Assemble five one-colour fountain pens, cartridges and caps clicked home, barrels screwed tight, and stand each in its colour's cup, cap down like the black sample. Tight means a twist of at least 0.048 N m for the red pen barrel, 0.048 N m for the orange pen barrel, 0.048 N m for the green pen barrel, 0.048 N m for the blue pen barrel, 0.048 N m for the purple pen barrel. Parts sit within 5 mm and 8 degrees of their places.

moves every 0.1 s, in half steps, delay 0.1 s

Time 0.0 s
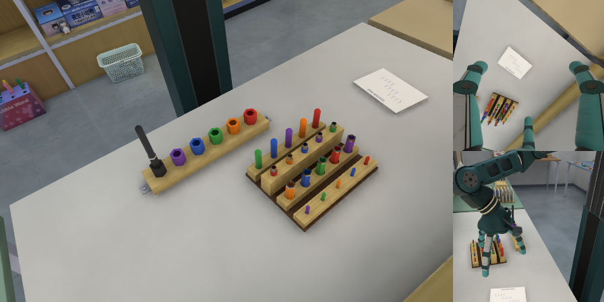C550 R610564404500600500560500420148t500416653i573542653m427542653e562487414

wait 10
R502498499t500506500i495497500m505497500
Rt500512500i490494500m510494500
Rt500511500i490494500m510494500
Rt500509500i491495500m509495500
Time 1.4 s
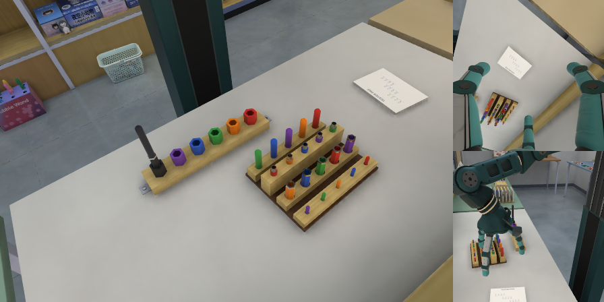C550 R611564404500600500560500420134t500425653i565538653m435538653e562488414

Rt500506500i491495500m509495500
Rt500505500i491495500m509495500
Rt500505500i491495500m509495500
Rt500507500i491495500m509495500
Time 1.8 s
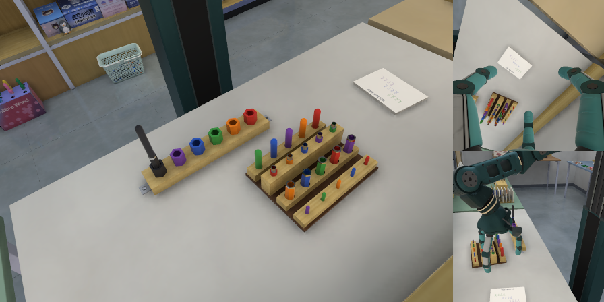C550 R611564404500600500560500420111t500433653i554531653m446531653e562488414

R502500496501498497500t500508500i490494500m510494500
R506502490500496496500t500508500i490494500m510494500
R508506482499496491500t500508500i490494500m510494500
R510508473501492486500t500508500i490494500m510494500
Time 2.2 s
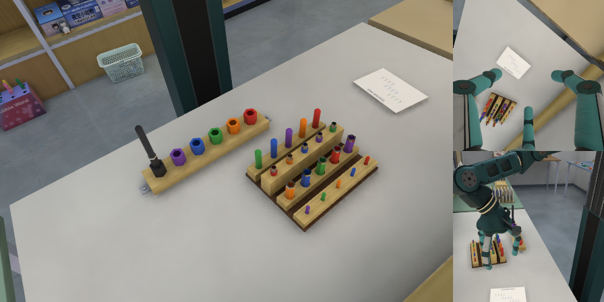C550 R611565403502600500561499421087t500443653i543525653m457525653e562489413

R515508466501488481500t500508500i489494500m511494500
R518510459500486479500t500509500i489494500m511494500
R519512452499484475500t500512500i489493500m511494500
R518512443497480471500t500512500i489493500m511493500
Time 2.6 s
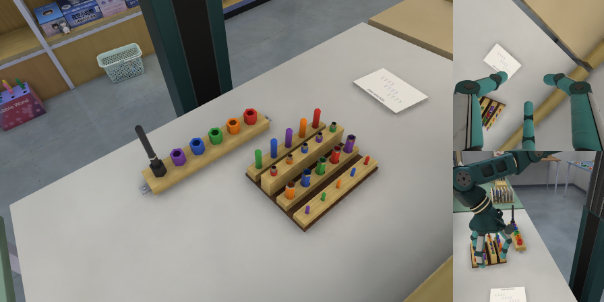C550 R615567396516599501567490426061t500454653i530517653m470517653e559492408

R517510437496476470500t500513499i490494499m510494499e477522472
R516506431494474466500t500513499i494497499m506497499e475532468
R511506427492470466500t500513500i496498500m504498500e472534468
R503504422487466466500t500507500i498499499m502499499e469534467
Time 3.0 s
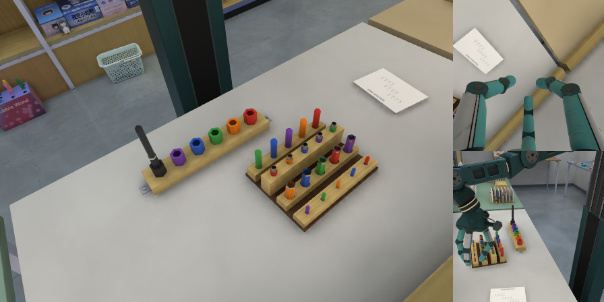C550 R619568382538592504575471440034t500470652i520512652m480512652e554498401

R495504420485464467500t500508497i486492494m514492494e465536467
R487500417483460466500t500503500i499500500m501500500e462536466
R478502418479458468500t500506498i495497498m505497498e458540467
R466502418475456473500t500497502i506504503m494504503
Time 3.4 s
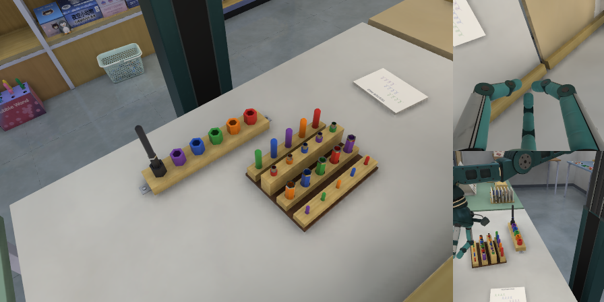C550 R618568365558581508578447466019t500478651i514508650m486508650e546505394

R454504420473454477500t500500501
R442504423469450479500
R430506427468450484500
R420510429466450489500
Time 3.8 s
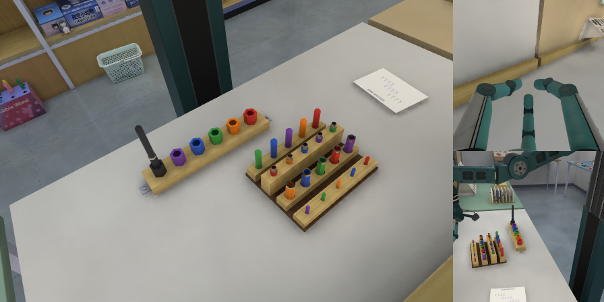C550 R608569348567572515572431506025t500479652i518510652m482510652e535514388

R410512432465450495500
R401516437463450500500
R394518441465452507500
R386518443465454511500
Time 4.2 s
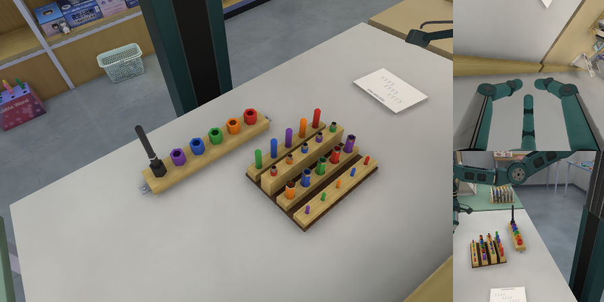C550 R588572334563575521560437548025t500479652i518510652m482511652e524522384

R383518445465456516500
R379518450467458519500
R379516454469460522500
R380514461473464525500
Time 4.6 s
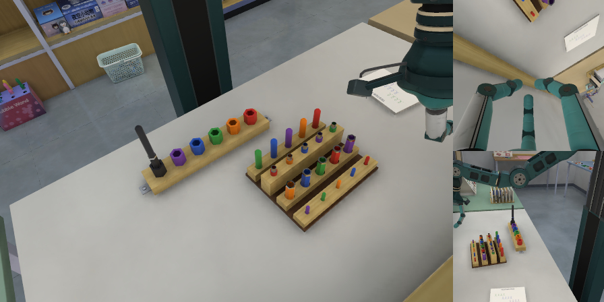C550 R562576322547587518546459579025t500479652i518510652m482511652e513529384

R384512463476466526500
R389510467477470527500
R396506472481474527500
R403502475483478526500
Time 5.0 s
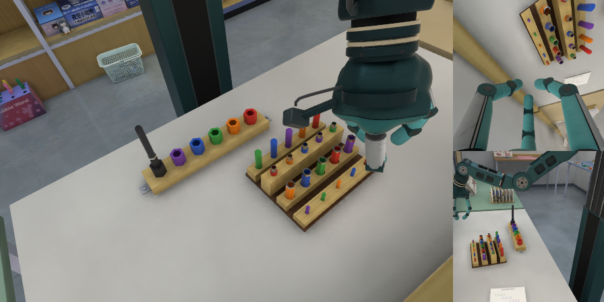C550 R537579314525596510531482593025t500479652i518510653m482511652e505534385

R414500478486480524500
R424500484488484523500
R437496488490486519500
R451498491493490516500
